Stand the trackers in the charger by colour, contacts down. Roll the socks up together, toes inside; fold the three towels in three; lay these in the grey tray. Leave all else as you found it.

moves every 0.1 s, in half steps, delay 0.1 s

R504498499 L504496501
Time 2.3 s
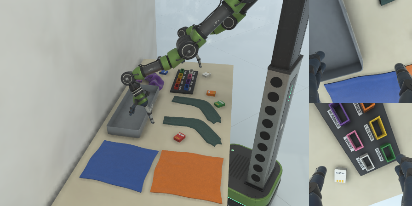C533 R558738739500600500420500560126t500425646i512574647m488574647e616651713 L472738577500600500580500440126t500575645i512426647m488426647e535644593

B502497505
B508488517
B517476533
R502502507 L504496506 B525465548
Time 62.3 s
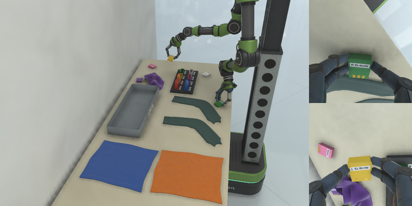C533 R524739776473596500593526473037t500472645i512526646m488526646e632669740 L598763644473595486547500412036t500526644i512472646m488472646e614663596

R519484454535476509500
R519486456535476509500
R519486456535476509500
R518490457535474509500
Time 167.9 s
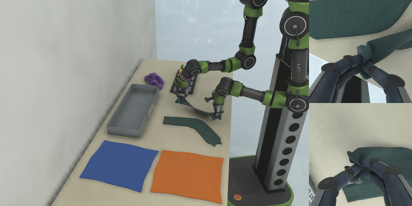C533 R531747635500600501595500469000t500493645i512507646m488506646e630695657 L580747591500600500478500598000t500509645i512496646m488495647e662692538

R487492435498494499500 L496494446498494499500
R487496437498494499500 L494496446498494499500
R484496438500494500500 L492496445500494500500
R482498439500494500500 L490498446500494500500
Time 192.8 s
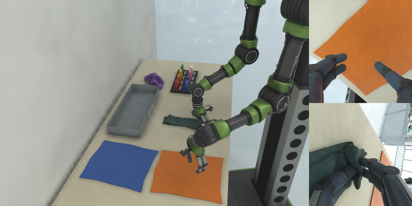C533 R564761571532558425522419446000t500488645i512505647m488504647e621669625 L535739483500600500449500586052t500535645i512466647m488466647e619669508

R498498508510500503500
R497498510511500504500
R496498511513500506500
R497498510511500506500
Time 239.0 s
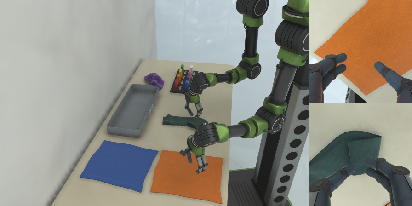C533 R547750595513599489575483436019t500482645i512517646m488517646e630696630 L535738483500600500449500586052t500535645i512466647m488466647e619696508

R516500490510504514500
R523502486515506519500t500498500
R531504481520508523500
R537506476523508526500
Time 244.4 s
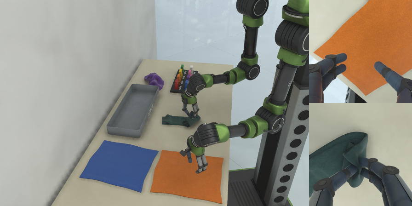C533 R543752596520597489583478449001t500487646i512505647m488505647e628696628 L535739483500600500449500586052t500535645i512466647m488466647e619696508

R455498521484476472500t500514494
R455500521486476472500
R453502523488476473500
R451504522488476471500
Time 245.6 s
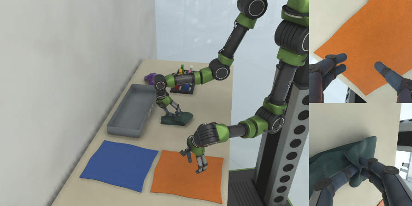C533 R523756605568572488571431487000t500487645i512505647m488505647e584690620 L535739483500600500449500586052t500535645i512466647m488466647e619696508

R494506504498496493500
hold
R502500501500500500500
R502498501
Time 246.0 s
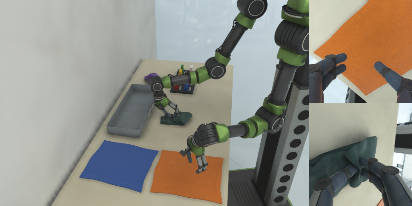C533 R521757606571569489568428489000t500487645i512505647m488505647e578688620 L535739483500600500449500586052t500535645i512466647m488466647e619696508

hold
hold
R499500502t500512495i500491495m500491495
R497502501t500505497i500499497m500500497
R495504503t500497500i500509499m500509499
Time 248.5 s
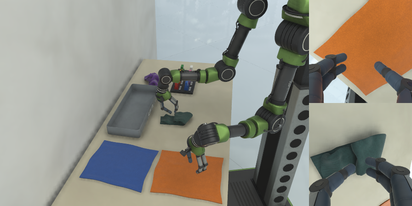C533 R516750607543590491588456482019t500482645i512517647m488517647e593693620 L535739483500600500449500586052t500535645i512466647m488466647e619696508

R534490492508514534500
R539490489509516532500
R538494491508514526500
R534496492506512521500
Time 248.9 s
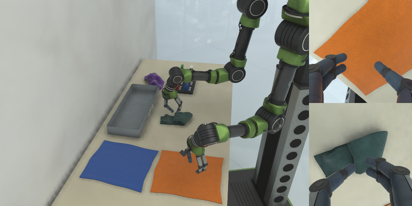C533 R520748606524597493593475473018t500482645i512517647m488517647e608696622 L535739483500600500449500586052t500535645i512466647m488466647e619696508

R525498495504510514500
R518498497503506509500
hold
hold
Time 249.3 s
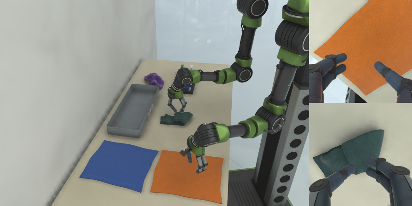C533 R525748605514599495593485467018t500482645i512517647m488517647e617697623 L535739483500600500449500586052t500535645i512466647m488466647e619696508

hold
hold
R497502501t500497500i500503500m500503500
R494506500498496499500
R485516501497490497500t500497500
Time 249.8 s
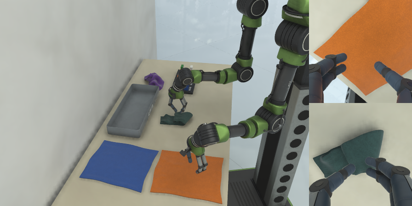C533 R525748604513599495593486466019t500481645i512518647m488518647e617697624 L535739483500600500449500586052t500535645i512466647m488466647e619696508

R477524501497486495500
R476536503499484496500
R480544502499484496500
R487544502500486500500
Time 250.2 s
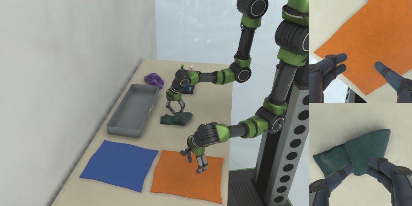C533 R522751604515599495594484471025t500478645i512520647m488520647e614697623 L535739483500600500449500586052t500535645i512466647m488466647e619696508

R493542502499490502500
R499534502499492502500
R501528503
R502520501501496503500
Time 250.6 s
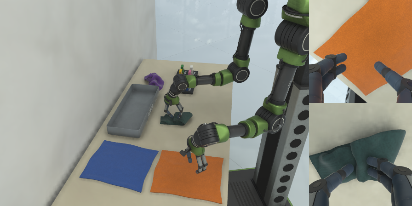C533 R520758605517599496596483479025t500478645i512520647m488520647e612697622 L535739483500600500449500586052t500535645i512466647m488466647e619696508

R502514501501498503500
hold
R502502501499500502500
hold
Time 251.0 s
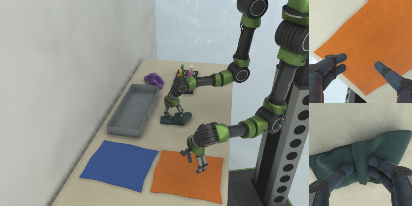C533 R520761605516599497597484481025t500478645i512520646m488520646e612697622 L535739483500600500449500586052t500535645i512466647m488466647e619696508

Ri500501500m500501500
R501502503
hold
Rt500505500i500496500m500496500
R504500501
R506502500t500505500i500496500m500496500
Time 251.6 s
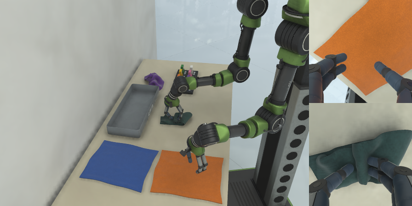C533 R520761605515599497597484481024t500479645i512520646m488520646e612697623 L535739483500600500449500586052t500535645i512466647m488466647e619696508

R508502501t500505500i500496500m500495500
R510502501t500505500i500496500
R510502501t500505500i500496500m500495500
R511502499t500505500i500496500m500495500
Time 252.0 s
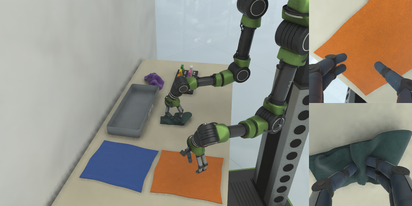C533 R520761605515599497597484481013t500485646i512516646m488516646e613697623 L535739483500600500449500586052t500535645i512466647m488466647e619696508

Rt500505500i500496500m500495500
Rt500505500i500496500m500495500
Rt500506500i500496501m500495500
Rt500506499i500495500m500494499
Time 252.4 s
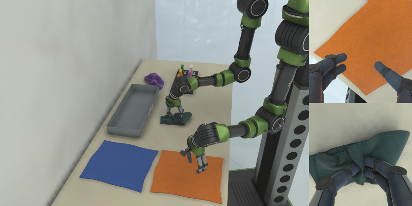C533 R521761604515599497597484481005t500490646i512513646m488512647e614697623 L535739483500600500449500586052t500535645i512466647m488466647e619696508

Rt500502499i500494500m500493499
R504504501t500504498i500498499m500497499
Rt500509496i500494497m500494497
Rt500514494i500491496m500491496
Rt500517492i500488495m500488495
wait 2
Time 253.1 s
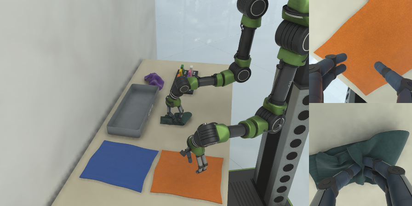C533 R522761604515599497597484481002t500492646i512511647m488511647e614697623 L535739483500600500449500586052t500535645i512466647m488466647e619696508

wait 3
R504500501502500501500
R506494502503500503500
R511484499504504508500
R516474497503506511500
R525468493503512516500
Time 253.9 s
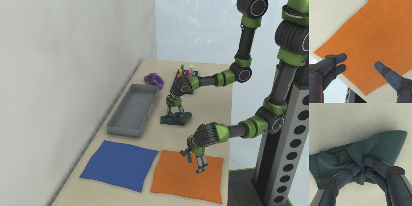C533 R522760604513599498597487479002t500492646i512511647m488511647e615697623 L535739483500600500449500586052t500535645i512466647m488466647e619696508

R530466491505514518500
R535472490505516518500
R535480490505516516500
R530486491504516514500
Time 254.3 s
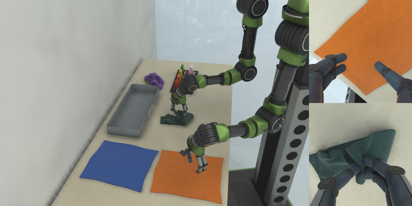C533 R527755603503600500596497472002t500492646i512511647m488511647e623697625 L535739483500600500449500586052t500535645i512466647m488466647e619696508

R525492493503514511500
R518494495502510507500
R514498496501506504500
hold
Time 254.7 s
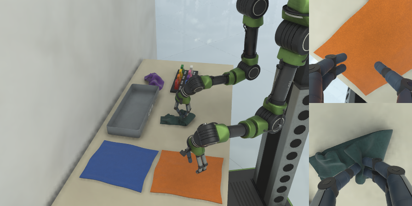C533 R530754602497600502594503465002t500492646i512511647m488511647e628696628 L535739483500600500449500586052t500535645i512466647m488466647e619696508

R504500499500502500500
hold
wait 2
R506498500499502502500
R513496498501504504500
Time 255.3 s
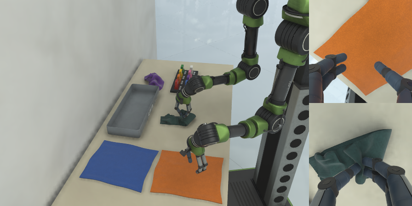C533 R531754601497600502593503464002t500492646i512511647m488511647e628696628 L535739483500600500449500586052t500535645i512466647m488466647e619696508

R526494492501510509500
R536492486505516512500
R546494481508520515500
R554496477511524518500
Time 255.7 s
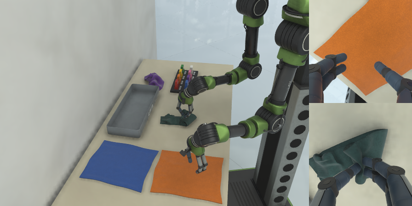C533 R534753600493600503591507459002t500492646i512511647m488511647e631696630 L535739483500600500449500586052t500535645i512466647m488466647e619696508

R559500475510526520500
R559504473512528521500
R562508472512526521500
R560510471514526521500
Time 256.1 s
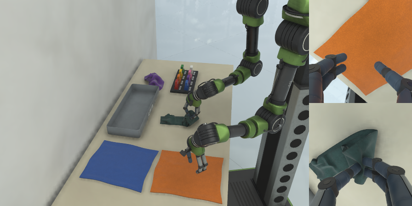C533 R543753596484598511583520448002t500492646i512511647m488511647e633695636 L535739483500600500449500586052t500535645i512466647m488466647e619696508

R555512472516524522500
R549514472516522522500
R542516474517518520500
R536518478517514518500
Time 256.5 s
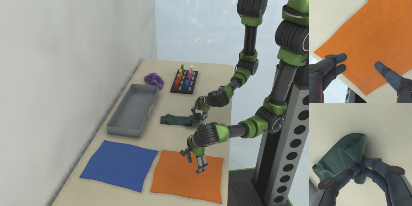C533 R551755592473594522572535439001t500493646i512511647m488511647e629695638 L535739483500600500449500586052t500535645i512466647m488466647e619696508

R529518482516512516500
R524516485513508513500
R516510488508506509500
R511506493504504506500
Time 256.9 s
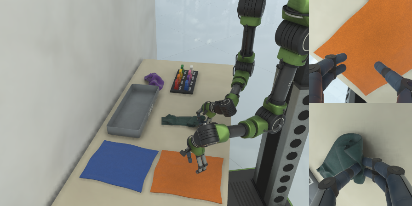C533 R556758589466588533563547438001t500493646i512511647m488511647e624696634 L535739483500600500449500586052t500535645i512466647m488466647e619696508

R507504498
hold
hold
hold
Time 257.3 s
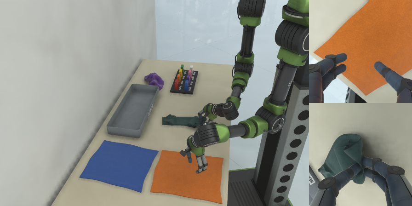C533 R557759588465587535561550438001t500493646i512511647m488511647e623696633 L535739483500600500449500586052t500535645i512466647m488466647e619696508

R505500497502502501500
R509500492504506501500
R515504486505510504500
R521506480505514504500
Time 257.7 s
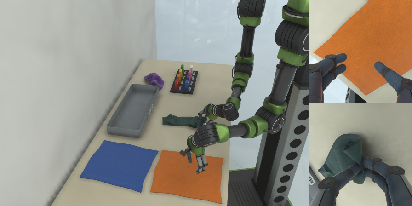C533 R558759587465586537560551438001t500493646i512511647m488511647e622697632 L535739483500600500449500586052t500535645i512466647m488466647e619696508

R526508479503514503500
R523506480502512501500
R517506487
R511504491
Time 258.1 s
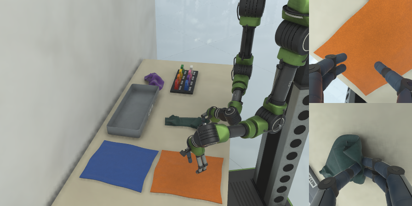C533 R562760584466585541554553435001t500493646i512511647m488511647e620697627 L535739483500600500449500586052t500535645i512466647m488466647e619696508

R508502496
R504500499500502500500
hold
hold
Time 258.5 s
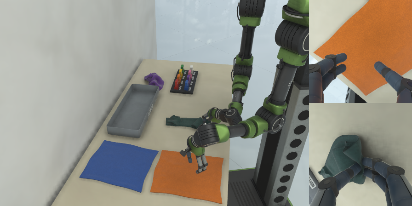C533 R563760583467585542553553434001t500493646i512511647m488511647e619697625 L535739483500600500449500586052t500535645i512466647m488466647e619696508

hold
R502500501t500513494i500490496m500489496
Rt500503497i500497498m500496498
Rt500493499i500504500m500504499
R502498501t500489499i500507500m500507499
Rt500489500i500507500m500508500
Ri500504500m500505500
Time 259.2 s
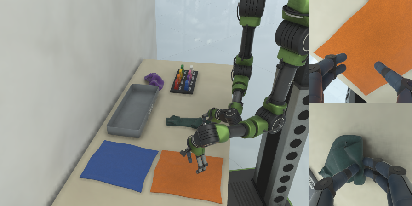C533 R563760583467585542553553434010t500487645i512514646m488513646e619697625 L535739483500600500449500586052t500535645i512466647m488466647e619696508

Rt500498500m500502500
R502500501
Rt500501500
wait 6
R504496499496500499500
R504492499492498498500
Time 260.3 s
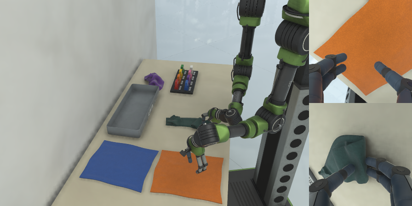C533 R563760582467585542553553434020t500481645i512518646m488518646e619697625 L535739483500600500449500586052t500535645i512466647m488466647e619696508

R506484500486498491500
R506480500480498485500
R503474503475498479500
R501470504473496479500
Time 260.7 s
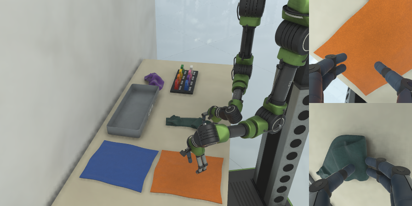C533 R564759582471589536556546431020t500481645i512518646m488518646e620697628 L535739483500600500449500586052t500535645i512466647m488466647e619696508

R494464511472496476500
R487462513470496476500
R481470519470496476500
R478480522470496476500
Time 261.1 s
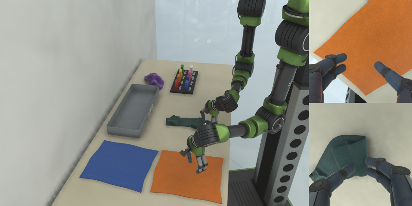C533 R563754583483596521562527426020t500481645i512518646m488518646e624696634 L535739483500600500449500586052t500535645i512466647m488466647e619696508

R475490526472496476500
R472494529472496476500
R471498531473494479500
R471498531476494482500
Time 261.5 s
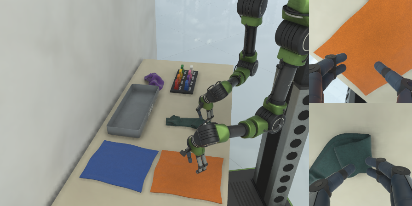C533 R559751586497600504566505425020t500481645i512518646m488518646e629696636 L535739483500600500449500586052t500535645i512466647m488466647e619696508

R474500527482496486500
R480500523487496489500
R484500516490498493500
R491500510
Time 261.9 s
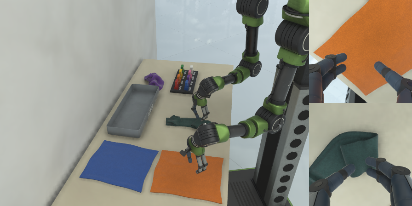C533 R555752590507599492568489427020t500481645i512518646m488518646e632696634 L535739483500600500449500586052t500535645i512466647m488466647e619696508

R496500505497498497500
hold
R501500503500500500500
hold
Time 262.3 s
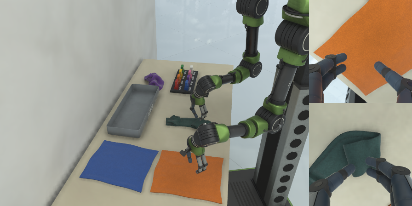C533 R554752591510599489568486428020t500481645i512518646m488518646e632696633 L535739483500600500449500586052t500535645i512466647m488466647e619696508

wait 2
R499502504
R494506504500498500500
R487514508500496500500
R482522511502494501500
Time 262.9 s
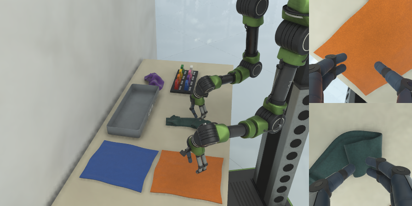C533 R553752592509599490568486428020t500481645i512518646m488518646e632696633 L535739483500600500449500586052t500535645i512466647m488466647e619696508

R484530512502492501500
R489534509
R496534507501494503500
R499528504
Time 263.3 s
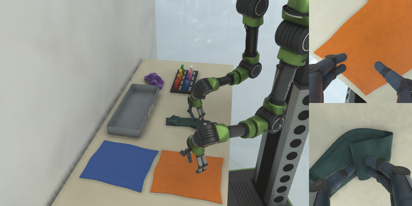C533 R550757593510599491571486431020t500481645i512518646m488518646e631696632 L535739483500600500449500586052t500535645i512466647m488466647e619696508

R501520503501498503500
R502514501
hold
hold
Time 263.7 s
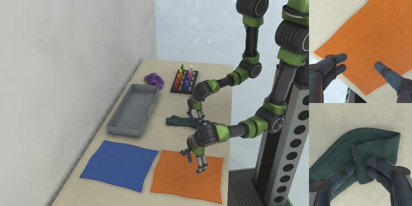C533 R550761594509599492572488432019t500481645i512518646m488518646e631696632 L535739483500600500449500586052t500535645i512466647m488466647e619696508

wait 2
Rt500504500i500496500m500496500
R504500499
R508500496t500504500i500496500m500496500
R508500494t500504500i500495500m500496500
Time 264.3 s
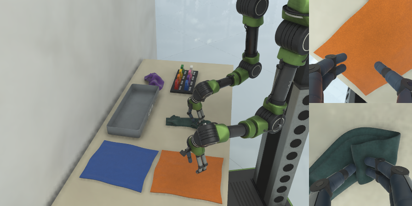C533 R550761594509599491572488432015t500484645i512515646m488516646e631696632 L535739483500600500449500586052t500535645i512466647m488466647e619696508

R508502494t500504500m500496500
Rt500504500i500496500m500496500
Rt500504500i500495500m500496500
R503500499t500504500m500496500
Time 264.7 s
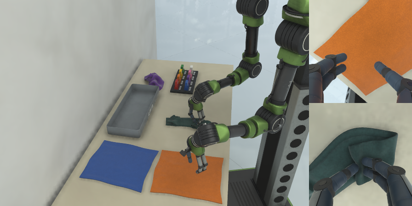C533 R551761593509599492572488432006t500488645i512511646m488511646e631696632 L535739483500600500449500586052t500535645i512466647m488466647e619696508

Rt500505500i500495500m500496500
Rt500505500i500494500m500495500
Rt500506500m500495500
Rt500502499i500493499m500494499
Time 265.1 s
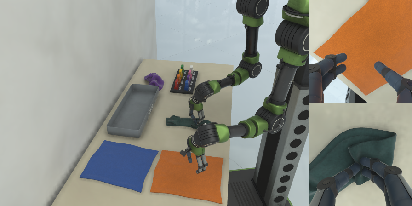C533 R551761592509599491572488432000t500491647i512508648m488508647e631696632 L535739483500600500449500586052t500535645i512466647m488466647e619696508

Ri500497498m500493499
Rm500492499
Rt500508497i500494497m500496498
Rt500513495i500490496m500493496
Rt500517492i500487495m500490494
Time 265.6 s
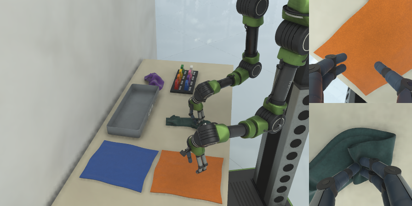C533 R551761592509599491572488432000t500491646i512507647m488506648e631696632 L535739483500600500449500586052t500535645i512466647m488466647e619696508

hold
R501502503502498501500i500487495
hold
hold
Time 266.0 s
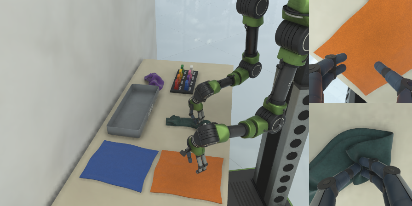C533 R551761592509599492572488432000t500492646i512506647m488506647e631696632 L535739483500600500449500586052t500535645i512466647m488466647e619696508

R502500501500500500500
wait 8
R501498503498500499500
R501492503495500496500
R502480501490502491500
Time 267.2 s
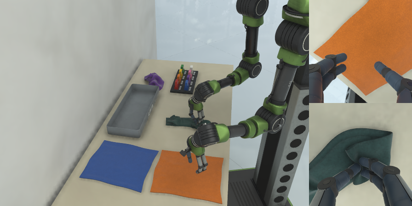C533 R551761592509599492572487432000t500492646i512506647m488506647e631696632 L535739483500600500449500586052t500535645i512466647m488466647e619696508

R502470501486504485500
R506464496481506479500t500515493
R511464493480506479500
R514468490481506481500
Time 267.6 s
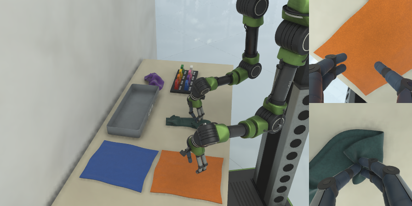C533 R552756592517597483569476432000t500492646i512505647m488506647e631696631 L535739483500600500449500586052t500535645i512466647m488466647e619696508

R514476488484506484500
R512484489489506490500
R509492492494504494500
hold
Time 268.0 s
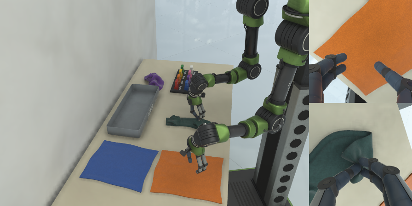C533 R554753590524593474564465432000t500492646i512505647m488506647e630696629 L535739483500600500449500586052t500535645i512466647m488466647e619696508

R504498499499502497500
hold
hold
hold
R505498497496502499500
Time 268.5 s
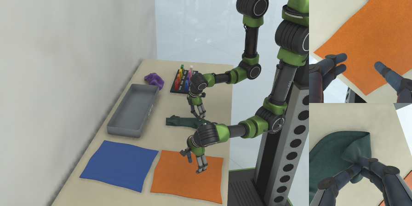C533 R554752589526593473563463432000t500492646i512505647m488506647e630696629 L535739483500600500449500586052t500535645i512466647m488466647e619696508

R508496494494504498500
R517492487490508493500
R526490479485512489500
R532492472482514486500
